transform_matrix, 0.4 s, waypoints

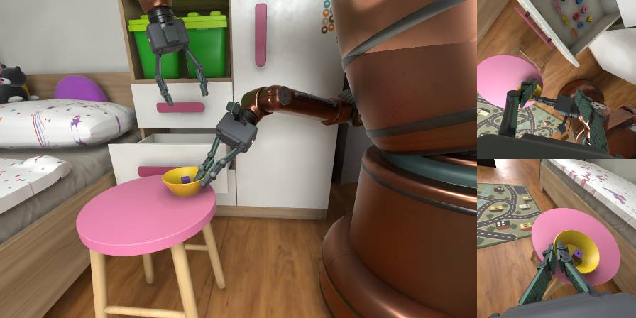R 375 452 435, -13 81 -58, 80 43 42, 5. L 540 388 615, -18 -17 -97, -21 -96 21, 90. Camera -85 708 680, 73 -58 -35, -63 -78 -2
right matrix: -0.583 0.801 -0.133 0.375 0.407 0.431 0.806 0.452 0.703 0.416 -0.577 0.435; gripper: 0.005
left matrix: 0.961 -0.210 -0.180 0.540 -0.241 -0.956 -0.169 0.388 -0.137 0.205 -0.969 0.615; gripper: 0.090

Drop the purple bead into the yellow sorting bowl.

right matrix: -0.579 0.806 -0.124 0.376 0.410 0.420 0.810 0.452 0.704 0.418 -0.574 0.436; gripper: 0.032
left matrix: 0.960 -0.208 -0.188 0.540 -0.241 -0.955 -0.172 0.388 -0.144 0.210 -0.967 0.615
